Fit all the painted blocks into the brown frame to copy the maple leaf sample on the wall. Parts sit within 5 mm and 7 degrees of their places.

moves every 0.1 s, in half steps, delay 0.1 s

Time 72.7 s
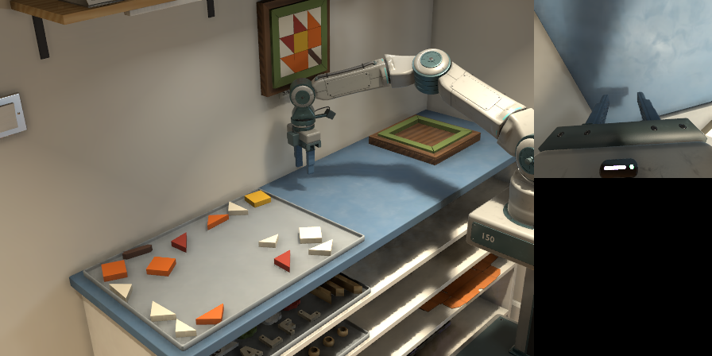C526 R510707688500600499551499414051e599635682

B575500499
B577500500
B578500500
B579500500
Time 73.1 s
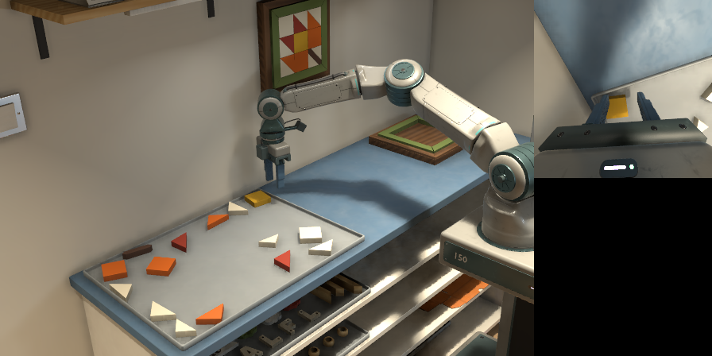C526 R490707669500600499551499414051e576635660

B578500499
B578500499
B577500499
B576500500
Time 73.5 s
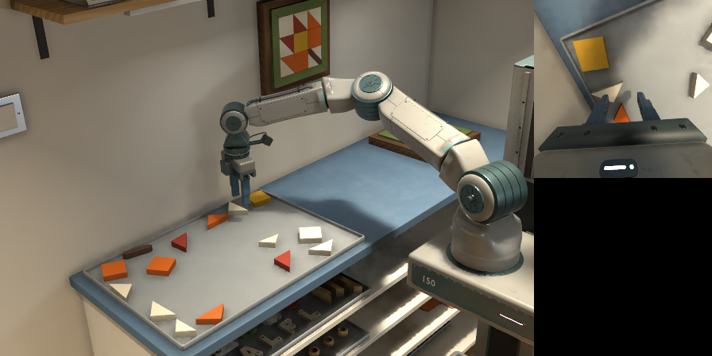C526 R464707644500600499550499414051e553635638

B573500500
B570500500
B567500500
B563500500
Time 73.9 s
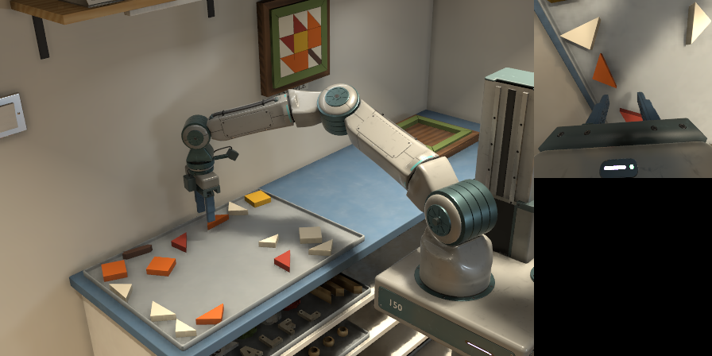C526 R446707627500600499550499414051e533635618

B559500500
B554500499
B550500499
B544500499
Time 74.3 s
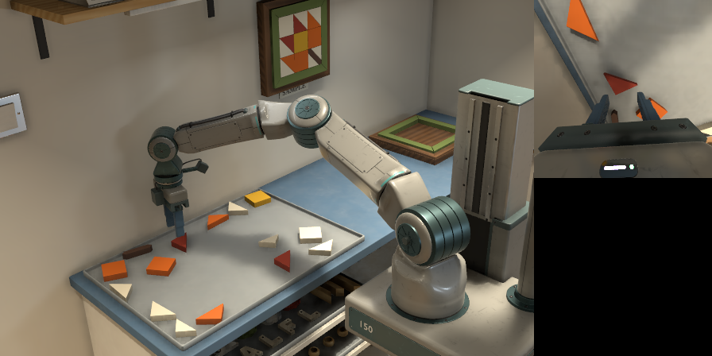C526 R430707611500600499550499414051e516635602

B539500500
B532500500
B526500500
B520500500
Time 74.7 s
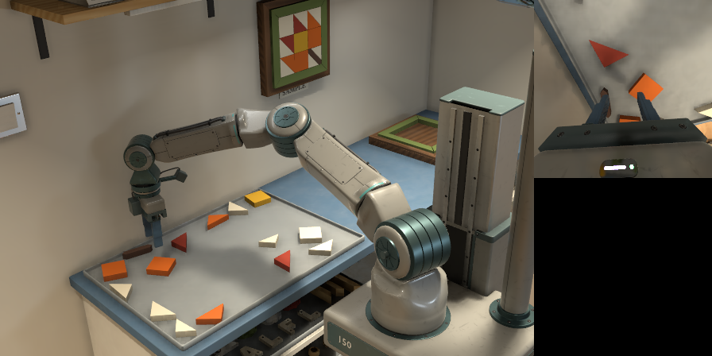C526 R420707602500600499550499414051e506635593

B513500500
B507500500
hold
hold
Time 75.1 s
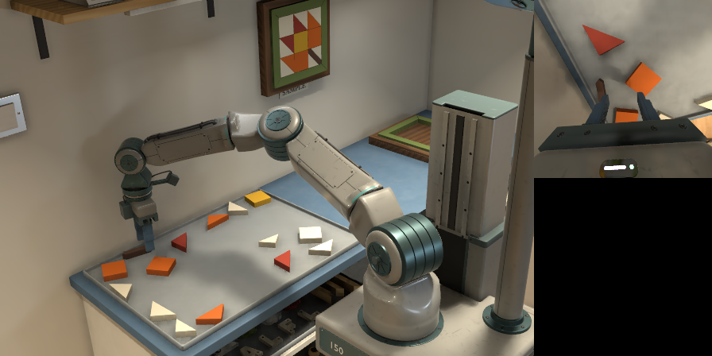C526 R417707599500600499550499414051e504635590

hold
R488506514
R474516526
R466536531
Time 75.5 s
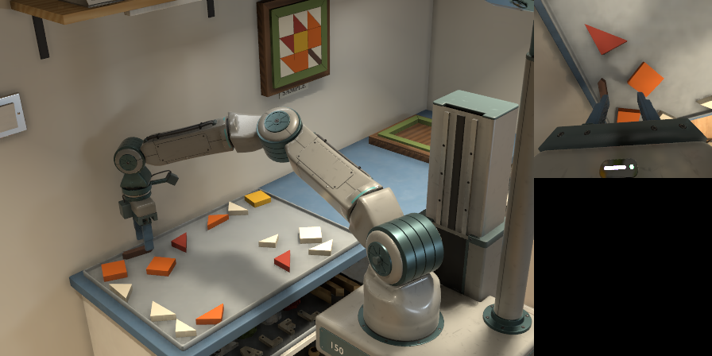C526 R414709603500600499550499414051e501637589

R472548526502500500500
R482542517
R493528507
hold
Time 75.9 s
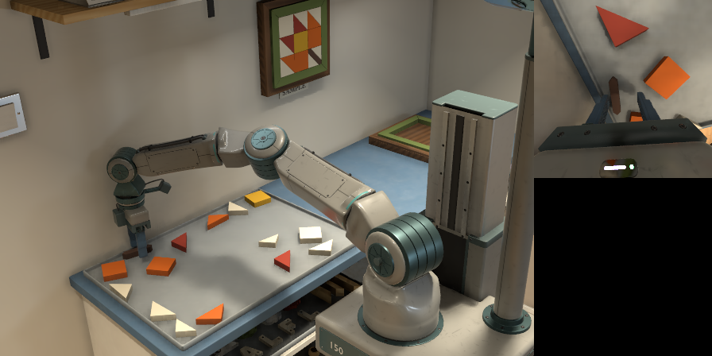C526 R411716606500600500550500414051e496645587

R502504500
hold
hold
R500500500500500500461
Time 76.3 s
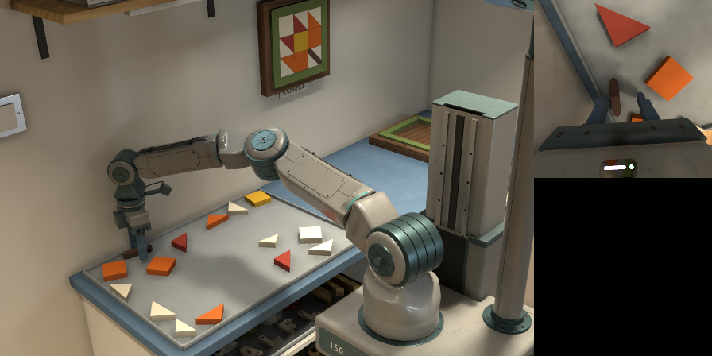C526 R411717606500600500550500414051e496645587

hold
hold
hold
hold
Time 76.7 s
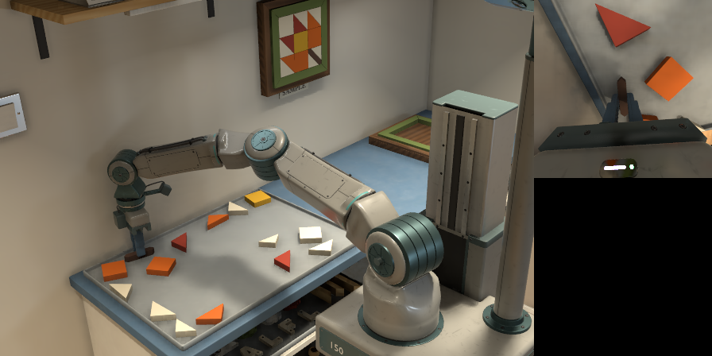C526 R411717606500600500550500414015e496645587

R500500500500498500496e497490494
Re494478487
R500500500500500500500e491472483
Re493474483
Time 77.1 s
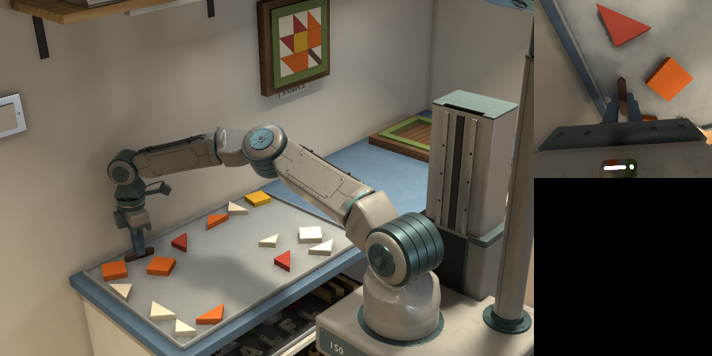C526 R411717606500600500551500414015e495642585

R500494500e494478485
R500478500e494478487
R510460499
R536446495
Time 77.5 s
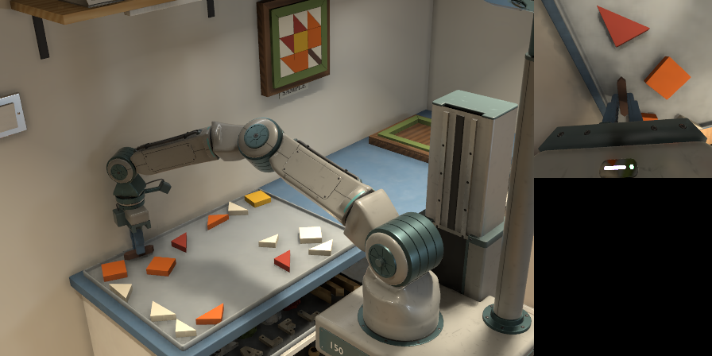C526 R412712605500600500551500414015e494636583

R565446504500504500500e572440534
R592460535500510500500e590450547
R606480561498516500500
R617492567498520500500
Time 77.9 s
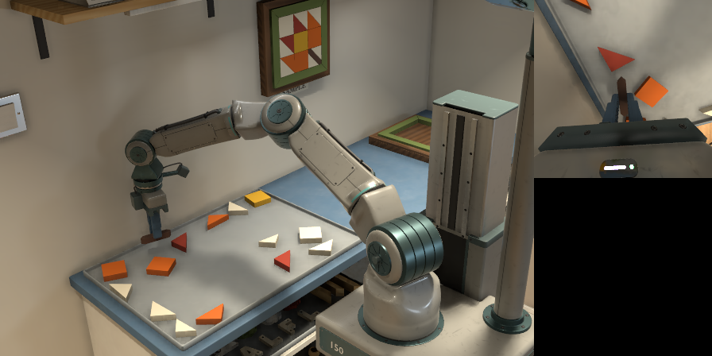C526 R431705613500600500544500410015e511625591

R624496560498522500500
R628500556500524500500
R629500553500524498500
R629500553500524498500e594462506
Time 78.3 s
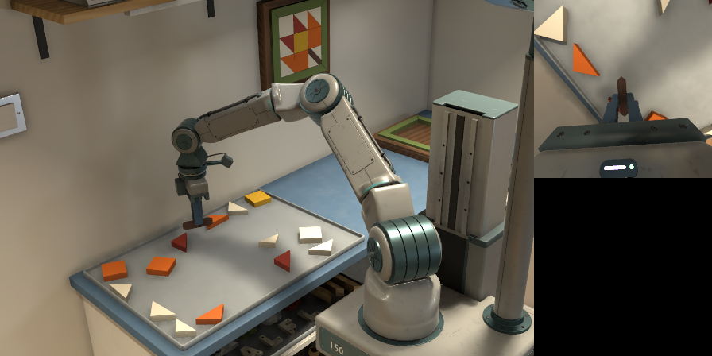C526 R457705625500600500528500404015e532617596

R629500553500526500500e591466501
R629500553500526500500e591470499
R629500552500524500500e589476497
R629500552498522500500e584482494
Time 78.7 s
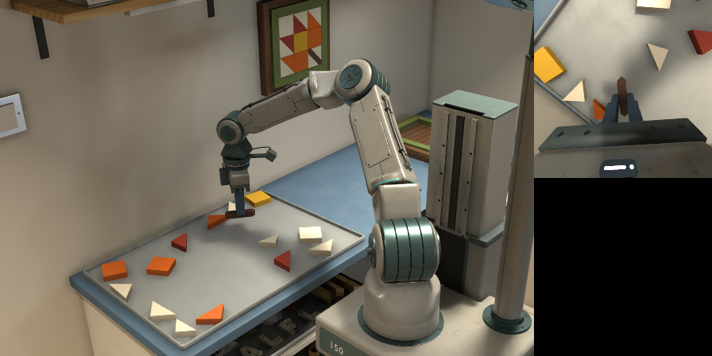C526 R480705634499600500513500401015e551611596

R623500550498520500500
R610500546500516498500e559486489
R590500537500510498500e532478483
R564500525500506498500e510476482
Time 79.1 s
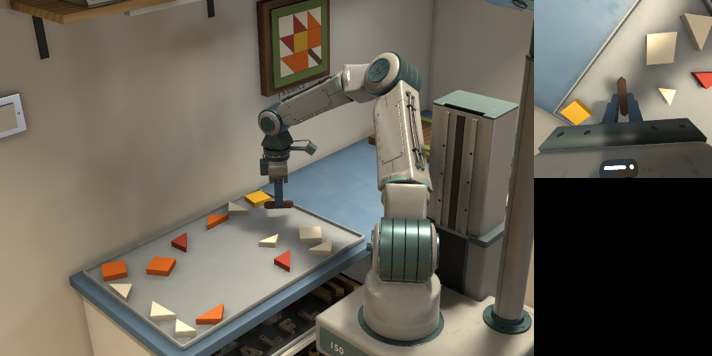C526 R504705644500600499501499400015e563607594

R541500516500504500500e500482486
R517498508
hold
hold
